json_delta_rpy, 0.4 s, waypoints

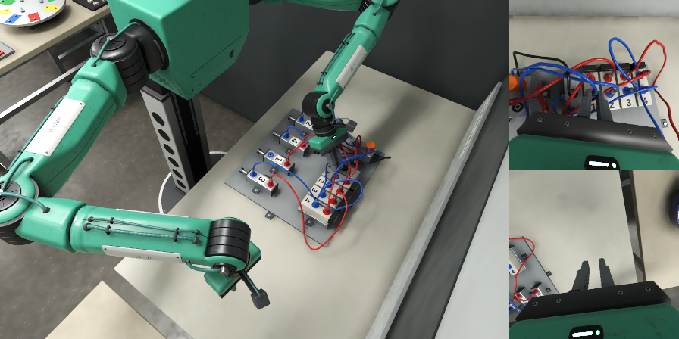R 566 -441 214, 1 1 -100, -12 -99 -1, 20. L 571 41 108, 54 -14 -83, -24 -97 0, 11. Base. Camera 731 -589 956, -35 45 -82, 80 60 -1

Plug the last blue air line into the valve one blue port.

{"right": {"position": {"x": 0.1, "y": 0.0, "z": -0.1}, "rotation": {"roll": -0.1, "pitch": 0.0, "yaw": 0.0}}, "left": {"position": {"x": 0.2, "y": 0.7, "z": -10.3}, "rotation": {"roll": 0.1, "pitch": 0.0, "yaw": 0.0}, "grip": 0.00}}
